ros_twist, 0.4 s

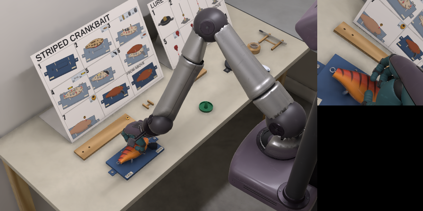R 515 154 45, 0 0 -100, 99 -15 0, 10, tips 17 28 106, 18 63 106, 7 43 73, -10 40 65, -21 39 58. Base. Camera -216 1012 1408, 41 -57 -71, -80 -59 1

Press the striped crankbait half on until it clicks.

twist: {linear: {x: 0.000, y: 0.000, z: -0.018}, angular: {x: 0.00, y: 0.00, z: 0.00}}
gripper: {position: 0.013}
thumb: {thumb_x: 0.000, thumb_y: 0.000, thumb_z: 0.000}
index: {index_x: 0.000, index_y: 0.000, index_z: 0.000}
middle: {middle_x: 0.000, middle_y: 0.000, middle_z: 0.000}
ring: {ring_x: 0.000, ring_y: 0.000, ring_z: 0.000}
little: {little_x: 0.000, little_y: 0.000, little_z: 0.000}
cmd_vel: {linear: {x: 0.000, y: 0.000}, angular: {z: 0.000}}
